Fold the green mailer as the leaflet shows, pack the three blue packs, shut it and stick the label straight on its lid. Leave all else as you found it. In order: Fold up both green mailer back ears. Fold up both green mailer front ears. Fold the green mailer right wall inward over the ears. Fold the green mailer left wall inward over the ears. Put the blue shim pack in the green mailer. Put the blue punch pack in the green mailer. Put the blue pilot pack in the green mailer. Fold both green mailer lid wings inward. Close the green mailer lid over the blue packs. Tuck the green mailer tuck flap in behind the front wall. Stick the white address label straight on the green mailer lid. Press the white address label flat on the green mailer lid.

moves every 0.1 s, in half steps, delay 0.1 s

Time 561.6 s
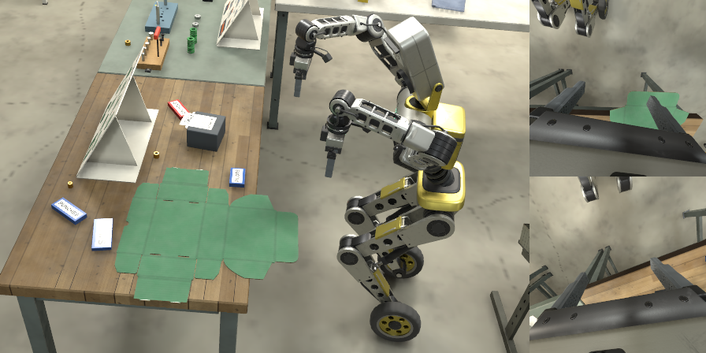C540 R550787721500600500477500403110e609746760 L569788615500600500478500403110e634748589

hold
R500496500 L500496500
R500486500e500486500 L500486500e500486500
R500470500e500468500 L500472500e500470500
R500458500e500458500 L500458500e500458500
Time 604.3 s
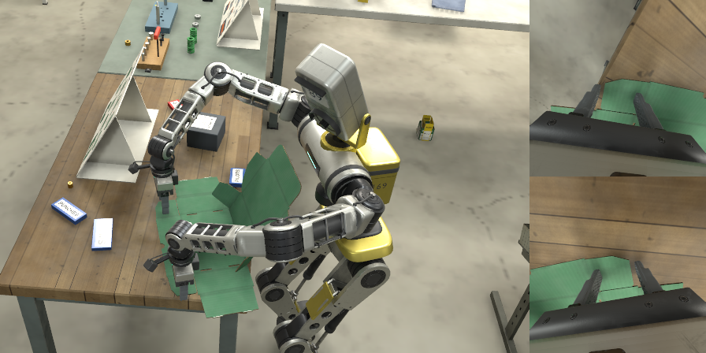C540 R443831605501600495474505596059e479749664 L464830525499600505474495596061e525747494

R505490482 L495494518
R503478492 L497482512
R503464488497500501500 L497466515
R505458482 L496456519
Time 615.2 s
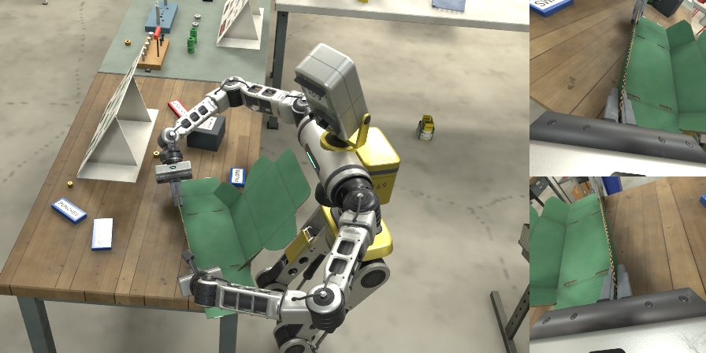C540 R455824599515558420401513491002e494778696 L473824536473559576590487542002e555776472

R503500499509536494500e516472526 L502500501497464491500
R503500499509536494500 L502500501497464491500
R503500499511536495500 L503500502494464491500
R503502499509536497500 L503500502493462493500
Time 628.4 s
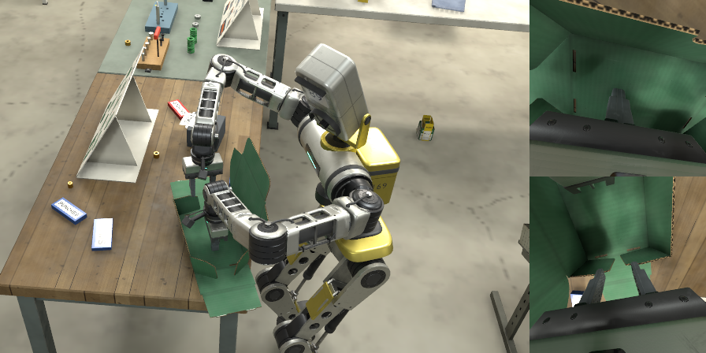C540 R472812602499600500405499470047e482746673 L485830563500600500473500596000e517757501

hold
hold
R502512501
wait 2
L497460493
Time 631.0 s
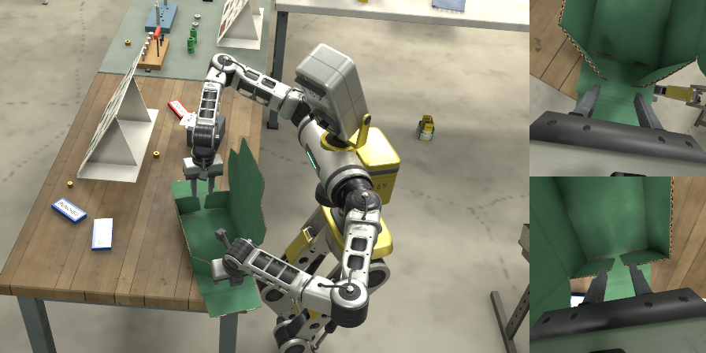C540 R473813602499600500405499470039e482746673 L494824533487590541595500530060e558768470

L474502581500500500515
L475506572
L479514563500500500540
L483520554500500500535
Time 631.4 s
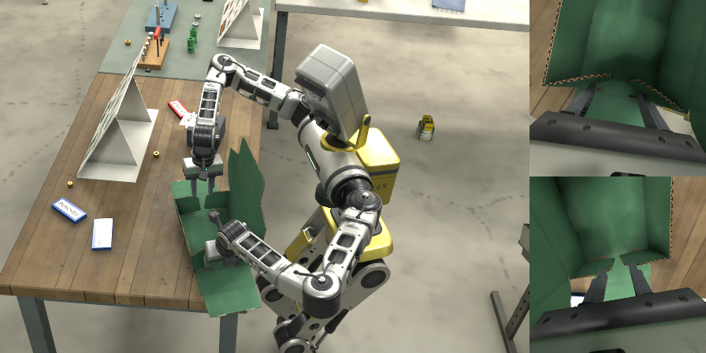C540 R473813602499600500405499470039e482747673 L489825549487591540595500530090e544768476

L486520541
L490512525
L498506511
L503502502
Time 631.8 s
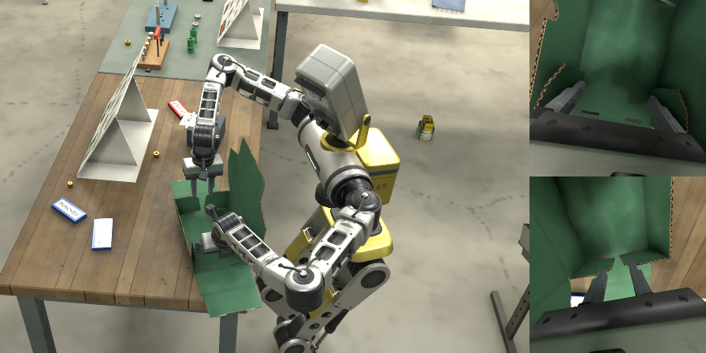C540 R473813602499600499405499470039e482747673 L487828557488591540595500530110e538769479

L506502502
hold
L500500500
L491500496
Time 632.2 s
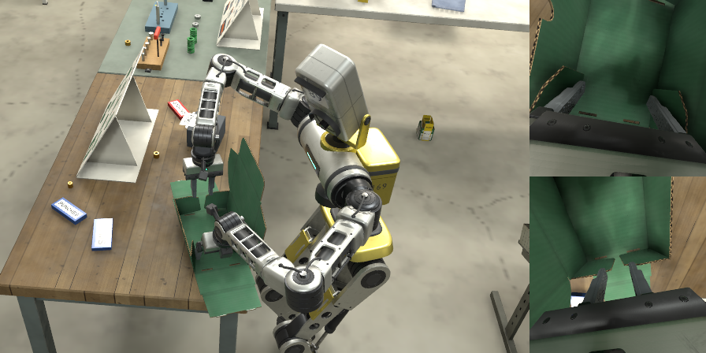C540 R473813602499600499405499470039e482747673 L487828557487591540595500530110e539770479

L483500493
L486500495
L494500498500500500490
L502498501502498501490
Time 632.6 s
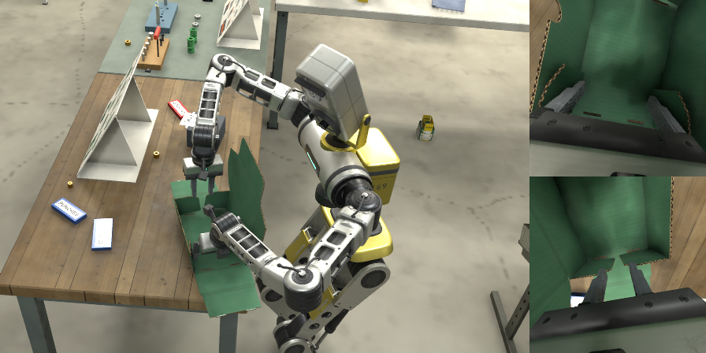C540 R473813602499600499405499470039e482747673 L485828556488591540596500529110e538770479

L508496503500498500460
L507496505500500500490
L502498501500500500460
L500500500500500500490
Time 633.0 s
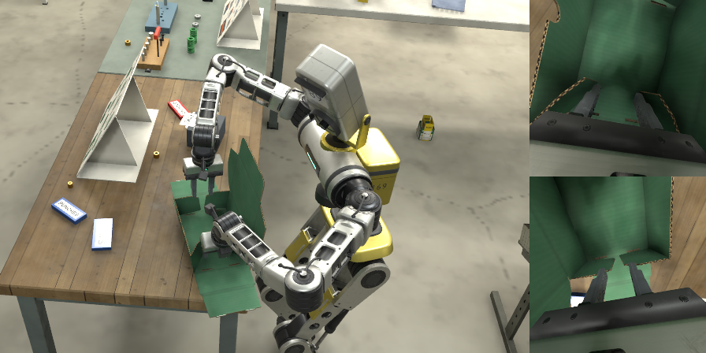C540 R473813602499600499405499470039e482747673 L486827557487591540595500530075e539769479

L500502500500500500460
L500502500500500500460
L500502500500500500463
hold
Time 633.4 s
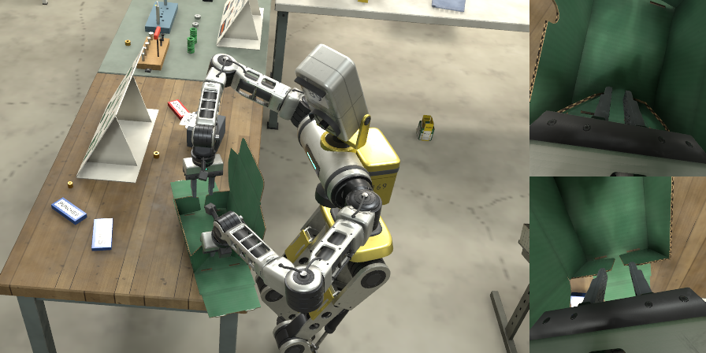C540 R473813602499600499405499470039e482747673 L487827557487591540595500530000e539770479

hold
hold
L497456493
L497414486
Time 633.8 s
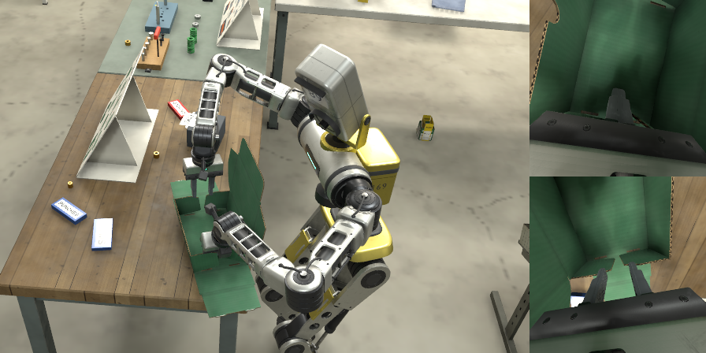C540 R473813602499600499405499470039e482747673 L486824556487591540595500530000e539768478

L499400473498494499500e521454487
L502416458497482493500e526458486
L506446431495456487500e543464479
L511478406492432480500
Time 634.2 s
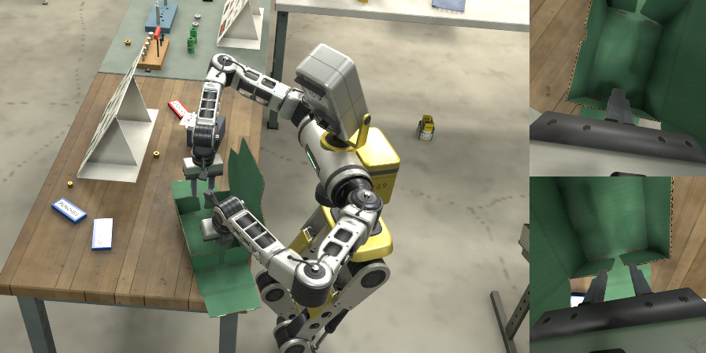C540 R473813602499600499405499470039e482746673 L487807549486592537592498540000e545759475

L517494393489422478500
L519500390487420477500
L523510392488418475500
L527520397488416475500
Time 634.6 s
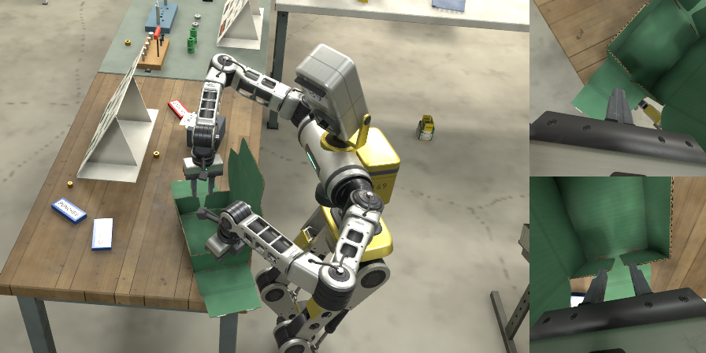C540 R473813602499600499405499470039e482746673 L491806527484596521554491584000e557758470

L535540410487418477500
L543558426487418477500
L545572441487422477500e524512492
L540574455489432480500e511510498
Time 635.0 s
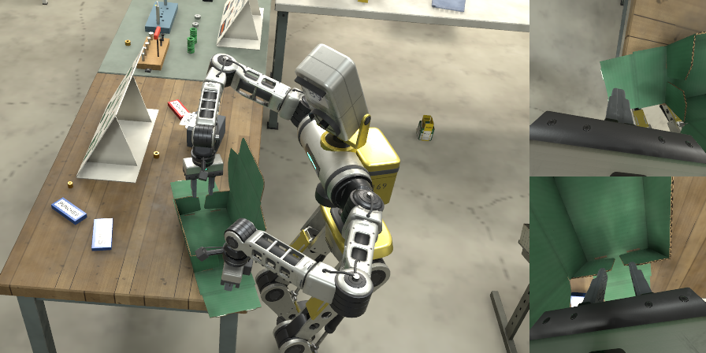C540 R473813602499600499405499470039e482746673 L499815508493600505495495600000e564760468

L525566474493460488500
L512554489498486496500
L502548497
L500544500500500500500
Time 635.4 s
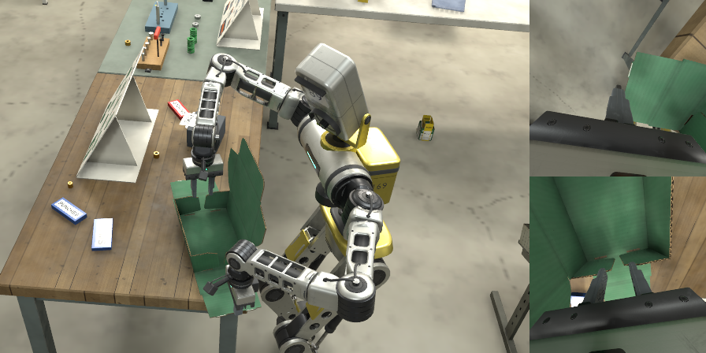C540 R473813602499600499405499470039e482746673 L503828503500600500470500595000e565763468

L500528500
hold
hold
L497500501
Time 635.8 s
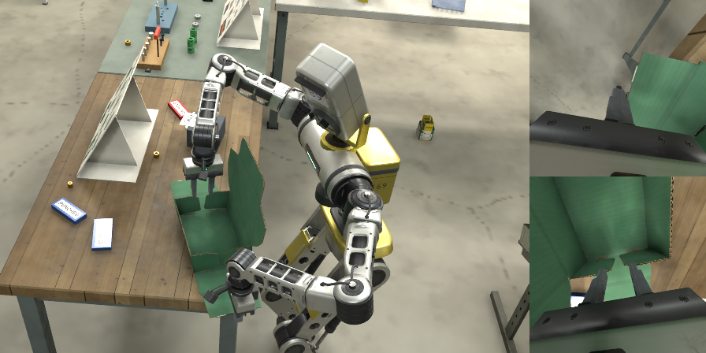C540 R473813602499600499405499470039e482746673 L504833503500600500470500595000e565764468

hold
L494500508
L493496514
L494468515
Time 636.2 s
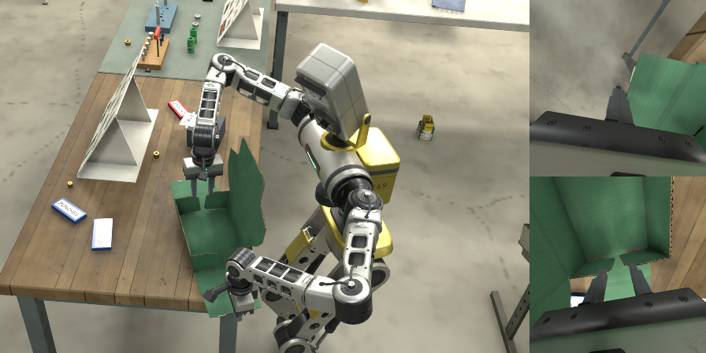C540 R473813602499600499405499470039e482746673 L503833505500600500470500595000e563764468

L495436514
L492422526512500503500
L487426537524502507500
L485432543540502513500
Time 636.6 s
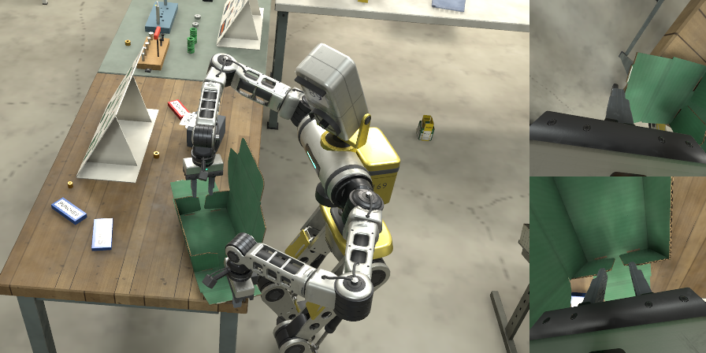C540 R473813602499600499405499470039e482746673 L501819509498600508470492595000e565761468

L483438546549500517520
L483454546555500518500
L483470546558500518540
L481488553558500518530
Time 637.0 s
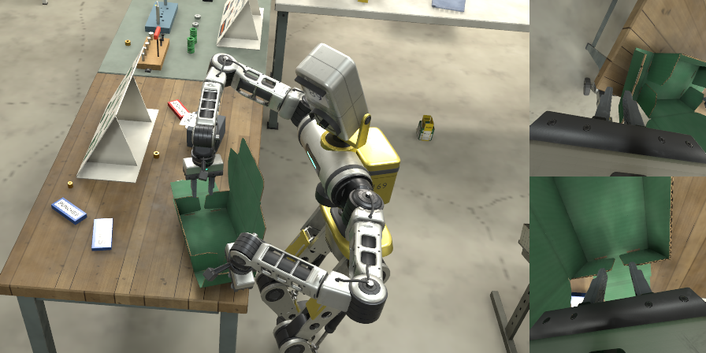C540 R473813602499600499405499470039e482746673 L498809519487588545474453585043e573763467

L480500561555500518536
L478510565549498517500
L478514565541498514507e490516500
L481514557528500509500e479512503
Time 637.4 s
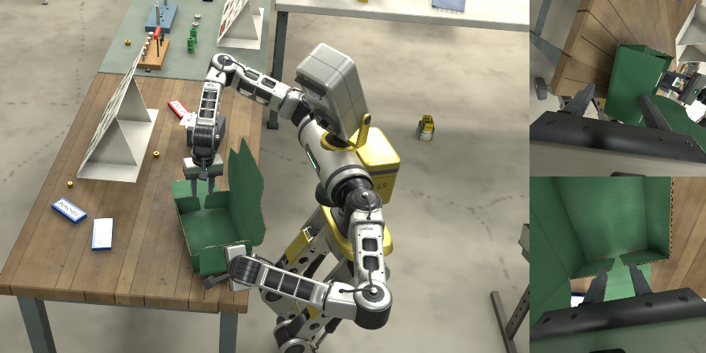C540 R473813602499600499405499470039e482746673 L494810532477564573481423561085e574767467

L485510543514500505500e480504501
L493506524e483504503
hold
L499504502
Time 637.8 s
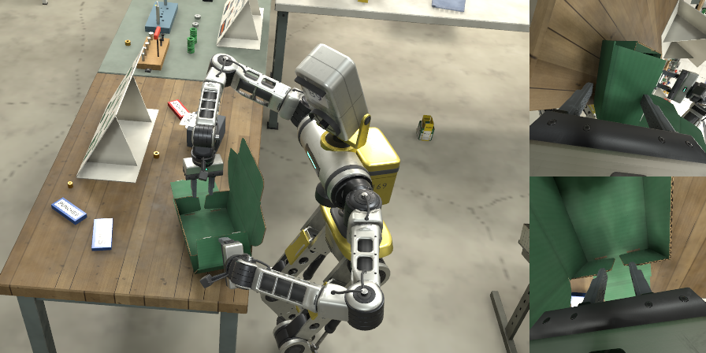C540 R473813602499600499405499470039e482746673 L492811538476559577482419556085e571768467

hold
hold
L500502500500500500500
hold
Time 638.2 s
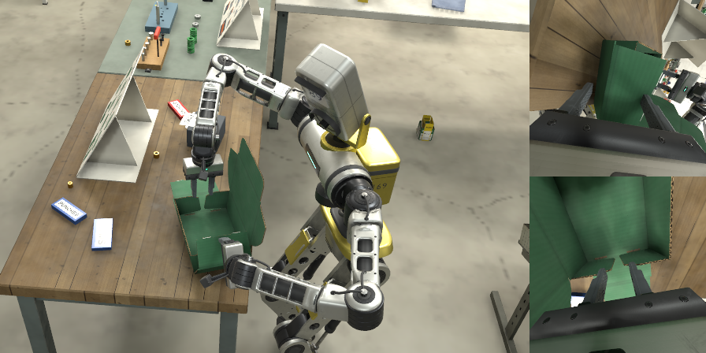C540 R473813602499600499405499470039e482746673 L492811538475559577482419556085e571768467

hold
L493504522483502493475
L486506541465502488500
L483502549454502486500
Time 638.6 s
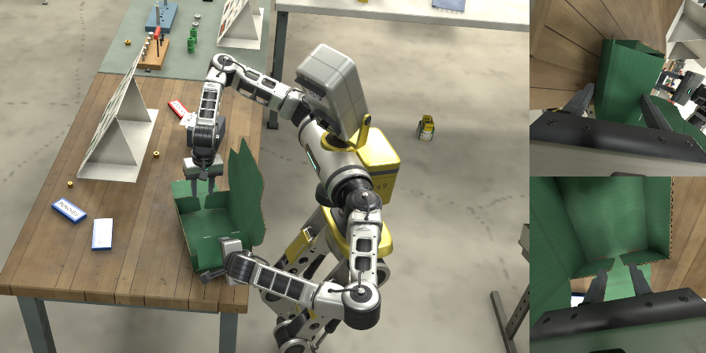C540 R473813602499600499405499470039e482746673 L491812543480572567479430568061e565766468

L485502543454500486500
L487506533454500486500
L491512523455500484500e415452539
L497518515460500480500e421454545
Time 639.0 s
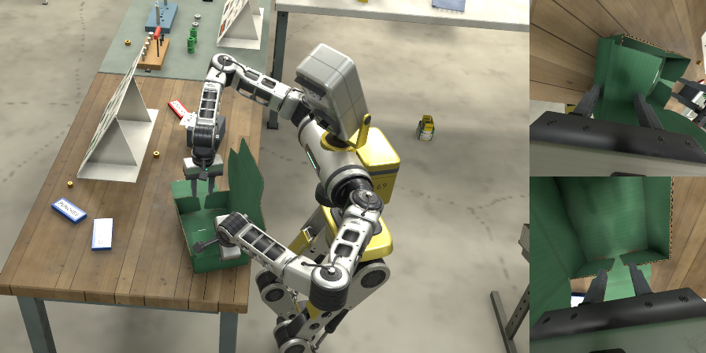C540 R473813602499600499405499470039e482746673 L489813549487590543474455586061e547757475

L502522508465502474497
L507526505470504465500
L509528504477504460495
L511532502483506457500
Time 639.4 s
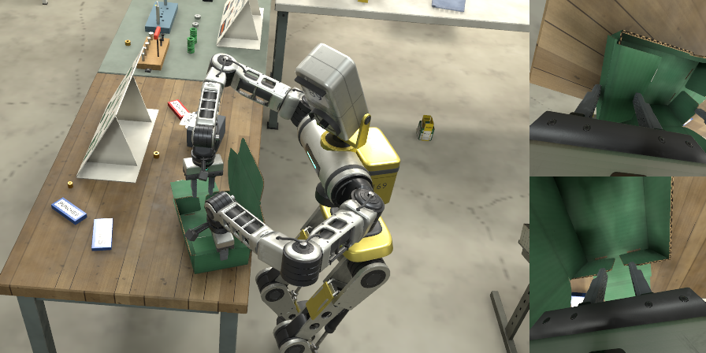C540 R473813602499600499405499470039e482746672 L490818550513597520468485594056e532752485

L510536500487508455496
L511540498493508454500
L511542498499506456494
L508530491502502472500
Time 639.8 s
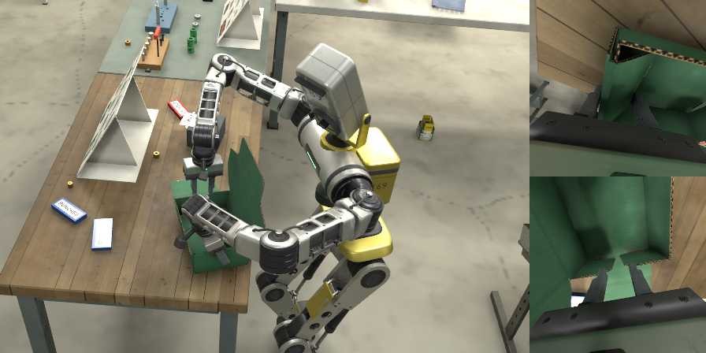C540 R473813602499600500405499470039e482746672 L492824550541590514470499595046e521758495

L507516486501500491484
L507504478
L507500478500502500490
L504500483498502499476
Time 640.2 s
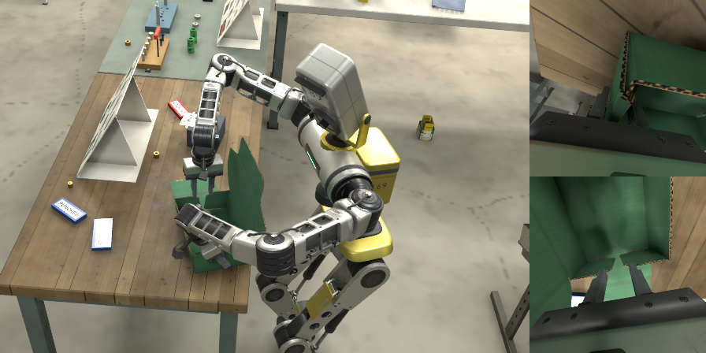C540 R473813602499600499405499470039e482746673 L493826547545588514470500595022e522759494

hold
L498500499500500500500
hold
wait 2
L497510501
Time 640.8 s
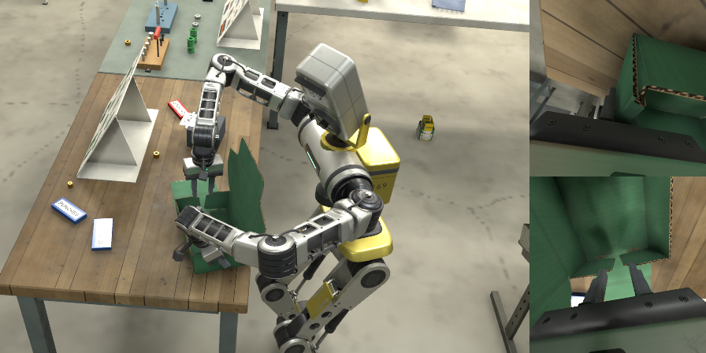C540 R473813602499600500405499470038e482746673 L494826545545588514470500596009e522759493

L497520501
L499528502
L500538500
L500540500
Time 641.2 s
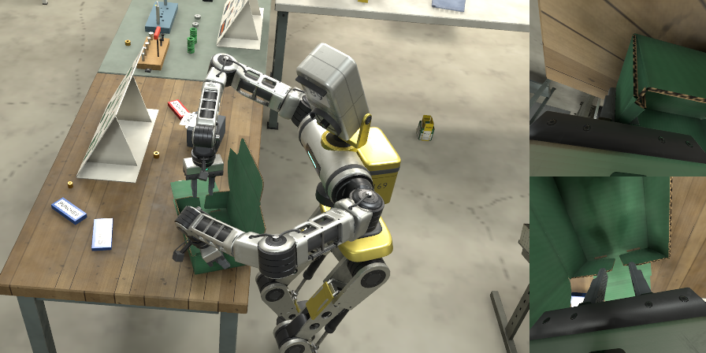C540 R473813602499600499405499470038e482746672 L494827545545589513471501596009e522760494

L500534500
L502520501
L502508501
L502504501
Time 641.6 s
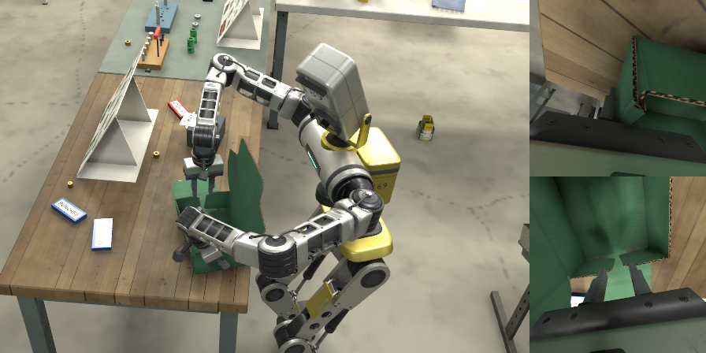C540 R473813602499600500405499470038e482746672 L493827545544589513471501596009e522760493

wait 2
L502510501
L502518501
L502526501
L502534501
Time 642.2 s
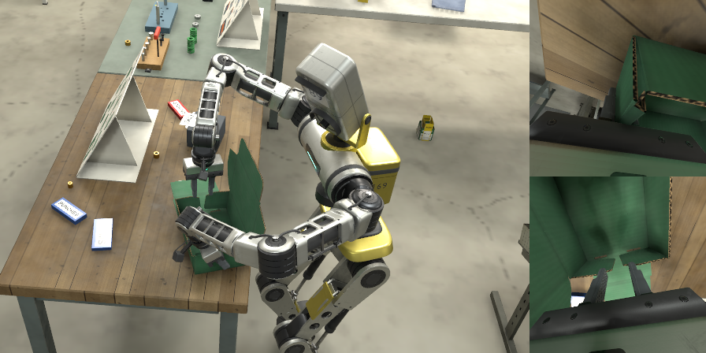C540 R473813602499600500405499470038e482746672 L493827545544589513471501596009e522760493

L502536501
L502534501
L503520502
L503506502
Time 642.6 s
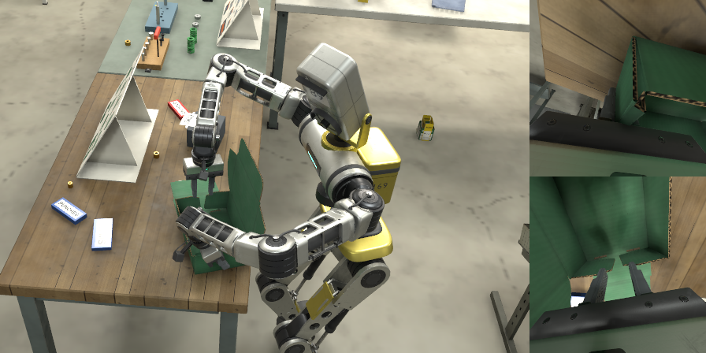C540 R473813602499600500405499470039e482746672 L493828545543589513471500596009e522760493

L503502502
hold
hold
L502496504503500495504
R500510500501500498496 L502490504
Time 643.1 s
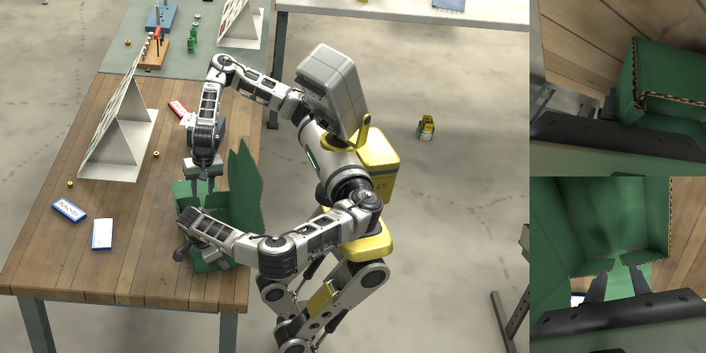C540 R473813602499600500405499470038e482746673 L493828545543589513471500596011e523760493

R499514497 L501492503
R499516494500500500496
hold
L498500499500500500497
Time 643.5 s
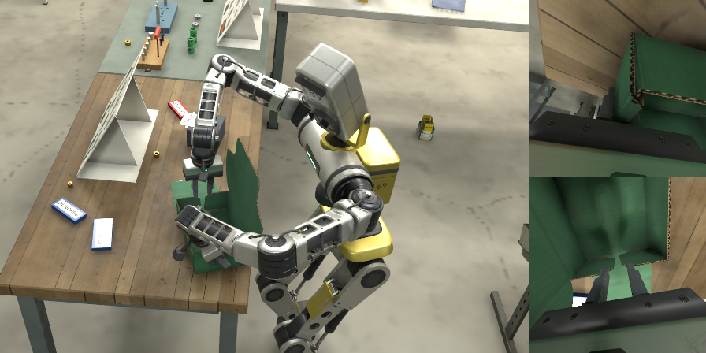C540 R473814601499600500405499470032e482747672 L494826546545588514471500596013e522760493

R500512500501500498500 L498502499500500500497
L498502499500498500497
hold
R499512502 L498502499
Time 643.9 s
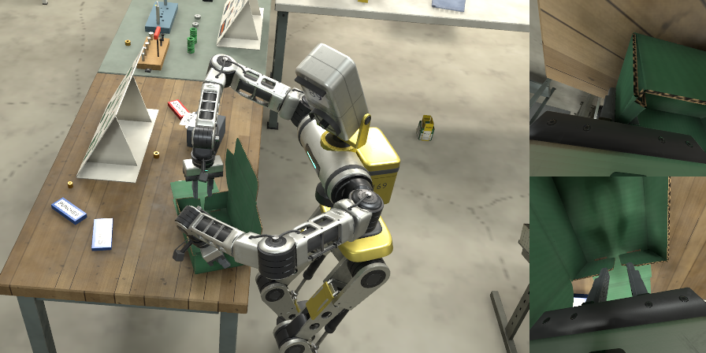C540 R473814601499600500405499470032e482747672 L494826546545588514470501595009e522760493

L498510499
L498522499502500501497
L498532499500500500506
L498540499
